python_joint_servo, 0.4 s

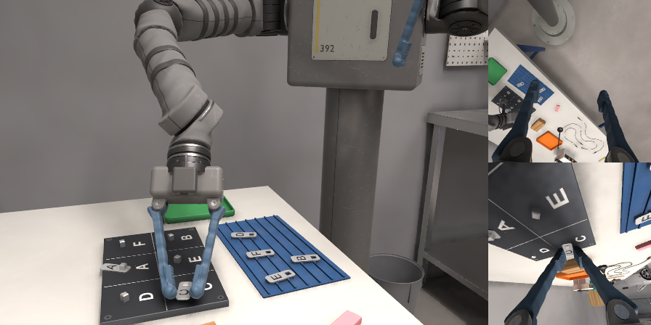R joints 86 18 -118 71 -122 35 -143, 738 -44 829, 54 28 -79, -47 88 -1, 16. L joints 118 54 -98 123 -106 115 -156, 400 222 1108, 0 0 -100, 11 99 0, 124. Camera 1123 240 1128, -86 -44 -27, -45 89 0
right.servo_j([1.508, 0.314, -2.051, 1.232, -2.135, 0.608, -2.501])
right.gripper.move(0.016)
left.servo_j([2.055, 0.946, -1.702, 2.153, -1.855, 2.005, -2.718])
left.gripper.move(0.124)

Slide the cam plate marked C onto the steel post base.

right.servo_j([1.507, 0.317, -2.048, 1.237, -2.136, 0.606, -2.496])
right.gripper.move(0.032)
